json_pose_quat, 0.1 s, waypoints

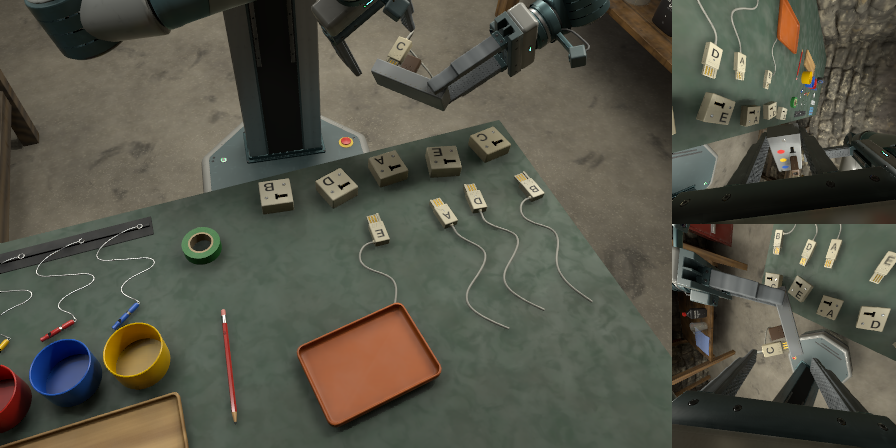R 460 140 214, -36 35 -87, 28 -85 -45, 98. L 530 224 161, 18 -88 -43, 35 -35 87, 54. Camera 1198 -74 770, -58 11 -81, 19 98 -1
{"right": {"position": [0.460, 0.140, 0.214], "rotation": [0.211, -0.949, -0.181, 0.148], "gripper": 0.098}, "left": {"position": [0.530, 0.224, 0.161], "rotation": [0.531, 0.822, 0.203, -0.020], "gripper": 0.054}}

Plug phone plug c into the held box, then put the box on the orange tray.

{"right": {"position": [0.451, 0.146, 0.194], "rotation": [0.238, -0.892, -0.371, 0.101]}, "left": {"position": [0.530, 0.225, 0.162], "rotation": [0.532, 0.821, 0.205, -0.021], "gripper": 0.044}}
